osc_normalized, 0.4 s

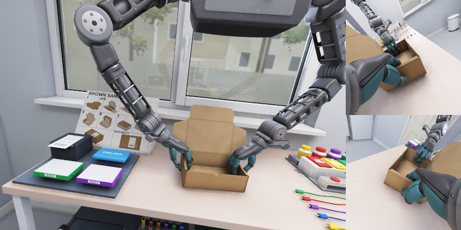R -35 -118 849, -11 -1 -99, -14 99 1, 4, tips 20 57 112, 25 76 125, 3 76 131, -15 76 123. L -67 137 861, -8 -17 -98, -16 97 -16, 10, tips 17 -49 122, 24 -73 127, 3 -75 129, -12 -76 122. Base. Camera -611 145 1230, 96 7 -27, 10 -99 9

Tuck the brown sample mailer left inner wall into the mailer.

[0.000, 0.000, 0.000, 0.000, 0.000, 0.000, 1.00, 0.000, 0.000, 0.000, 0.000, 0.000, 0.000, 0.000, 0.000, 0.000, 0.000, 0.000, 0.000, 0.000, 0.001, 0.003, -0.007, -0.002, 0.000, 1.00, 0.000, 0.008, 0.006, 0.000, 0.000, 0.000, 0.000, 0.000, 0.000, -0.006, 0.007, -0.008, 0.000, 0.000, 0.000]
